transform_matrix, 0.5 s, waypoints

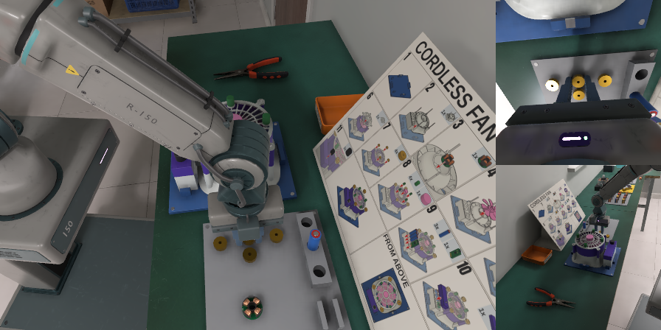R 554 -84 13, 0 -1 -100, 98 22 0, 24. Camera 605 -335 542, -10 61 -78, 99 10 -5
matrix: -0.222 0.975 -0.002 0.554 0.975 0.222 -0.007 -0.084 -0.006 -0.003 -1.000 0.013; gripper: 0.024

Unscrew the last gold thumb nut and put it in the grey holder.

matrix: -0.222 0.975 -0.003 0.554 0.975 0.222 -0.007 -0.084 -0.006 -0.004 -1.000 0.009; gripper: 0.036
